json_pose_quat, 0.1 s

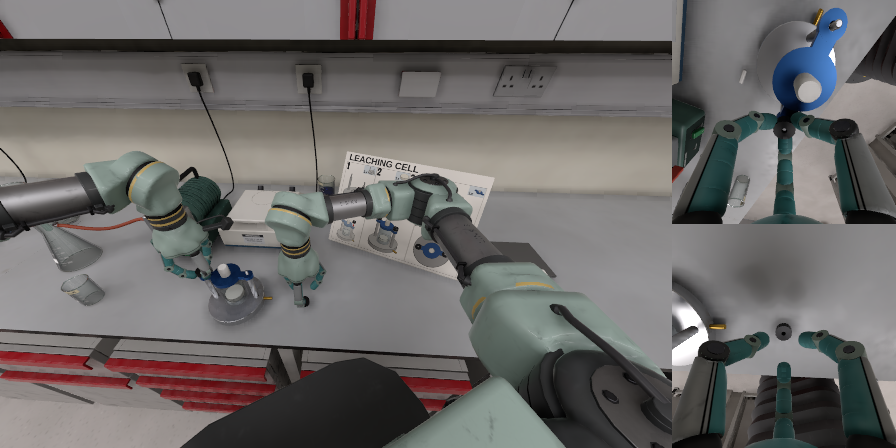R 432 -91 64, 0 0 -100, -80 -60 0, 39, tips 0 -28 147, 24 14 147, -24 14 146. L 534 118 130, 0 0 -100, -87 -49 0, 18, tips 0 17 145, 14 -10 145, -16 -7 145. Base. Head -24 40. Camera 105 -35 552, 70 -31 -65, -41 -91 0
{"right": {"position": [0.432, -0.091, 0.064], "rotation": [0.001, -0.893, 0.450, 0.000], "gripper": 0.039, "thumb": [0.000, -0.028, 0.147], "index": [0.024, 0.014, 0.147], "middle": [-0.024, 0.014, 0.146]}, "left": {"position": [0.534, 0.118, 0.130], "rotation": [0.002, -0.862, 0.506, -0.002], "gripper": 0.018, "thumb": [0.000, 0.017, 0.145], "index": [0.014, -0.010, 0.145], "middle": [-0.016, -0.007, 0.145]}, "base": [0.000, 0.000, 0.000], "head": [-0.419, 0.697]}

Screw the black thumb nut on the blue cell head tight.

{"right": {"thumb": [0.000, -0.029, 0.147], "index": [0.024, 0.013, 0.147], "middle": [-0.023, 0.014, 0.146]}, "left": {"position": [0.533, 0.118, 0.130], "rotation": [0.001, -0.781, 0.625, 0.001], "gripper": 0.004, "thumb": [0.000, -0.002, 0.135], "index": [-0.009, 0.008, 0.128], "middle": [0.011, 0.005, 0.128]}}
